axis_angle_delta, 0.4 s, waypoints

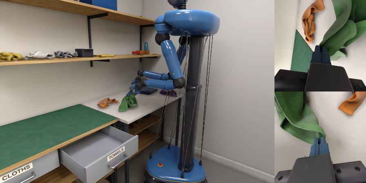R 493 69 926, 25 26 -93, 96 2 27, 4. L 411 242 952, 77 8 -63, -61 -15 -78, 4. Base. Camera -592 1381 1383, 60 -76 -25, -79 -62 1

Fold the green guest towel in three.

right position: -0.5 -3.0 4.0; rotation: -0.21 -0.96 -0.19 7.4; gripper: 0.2
left position: 1.3 -1.3 3.3; rotation: -0.55 0.07 -0.83 3.4; gripper: 0.5
base: 0.0 0.0 0.0
